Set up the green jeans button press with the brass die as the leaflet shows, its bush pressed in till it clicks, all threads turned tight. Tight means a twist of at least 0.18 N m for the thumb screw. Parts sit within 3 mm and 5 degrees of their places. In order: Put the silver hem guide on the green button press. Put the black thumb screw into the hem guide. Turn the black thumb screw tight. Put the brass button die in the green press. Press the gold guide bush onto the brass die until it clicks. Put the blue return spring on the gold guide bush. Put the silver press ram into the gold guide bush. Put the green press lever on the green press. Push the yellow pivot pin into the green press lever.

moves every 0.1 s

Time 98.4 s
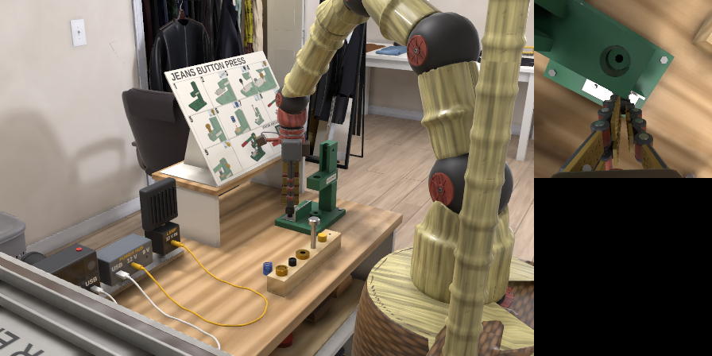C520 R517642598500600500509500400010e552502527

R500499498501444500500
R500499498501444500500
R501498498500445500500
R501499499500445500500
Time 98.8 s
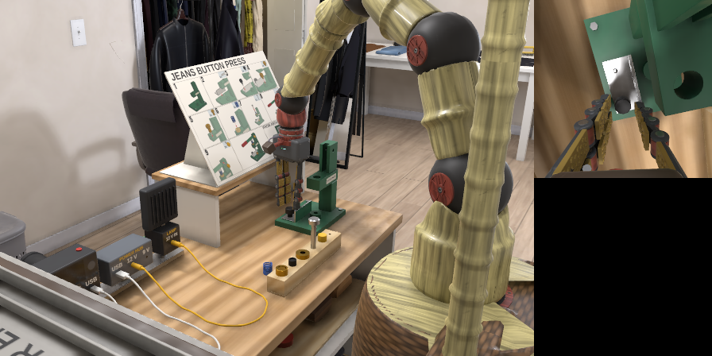C520 R517642598500600500578500438033e552502527

R501499499500444500500
R500499499500444500500
R500499499500444500500
R500499499500444500500
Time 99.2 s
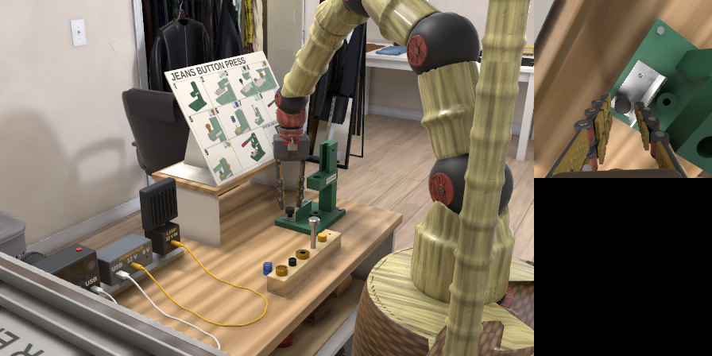C520 R517642598500600499599500516033e552503527

R500499499501444501500
R500498499501445501500
R501498499501448500500
R501502498500467500500
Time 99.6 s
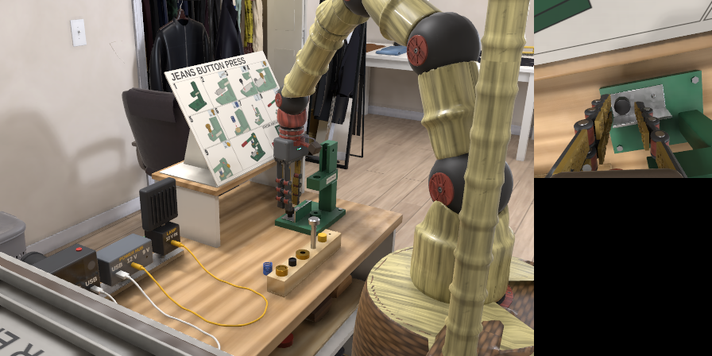C520 R517642598500600500560500580033e552502527

R500507498500488500500
R500508499
R500504499500500500481
R501500499
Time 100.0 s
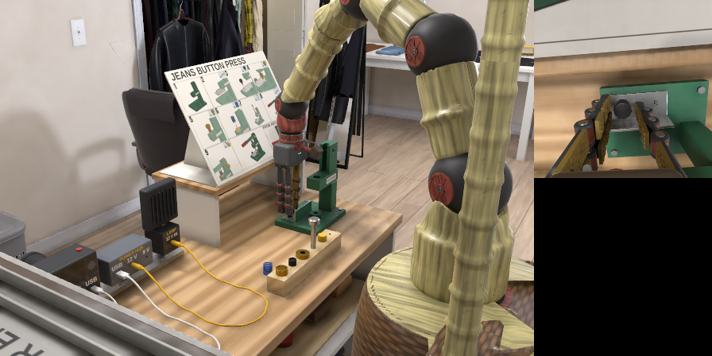C520 R517645598500600499557501582033e551504529

hold
hold
R500499498
hold
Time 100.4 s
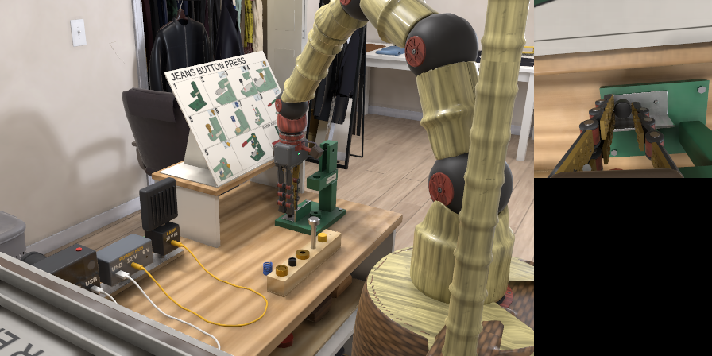C520 R517645598500600499557501582024e551504529

hold
hold
hold
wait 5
R500499499501502500500
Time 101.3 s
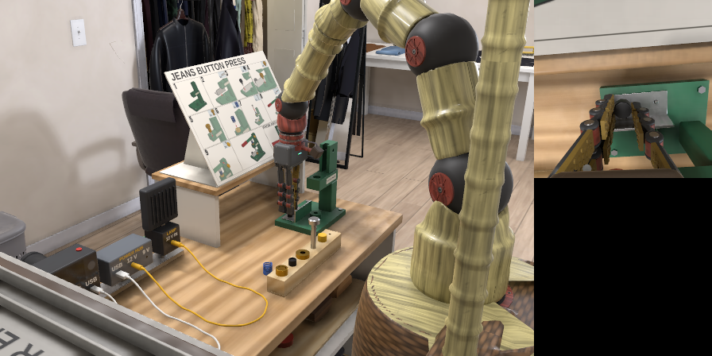C520 R517645598500600499557501582023e551504529

R500499499501510500500
R500499499500519500500
R500499499500524500500
R500499499500525500500
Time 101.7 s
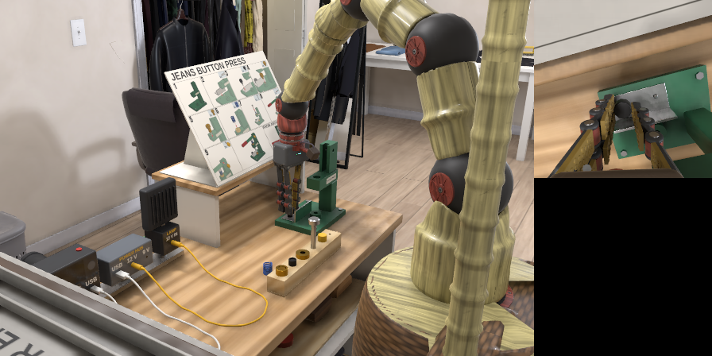C520 R517645598500600499574501567023e551504529

R500499499500525500500
R500499499500524500500
R500499499500516500500
hold
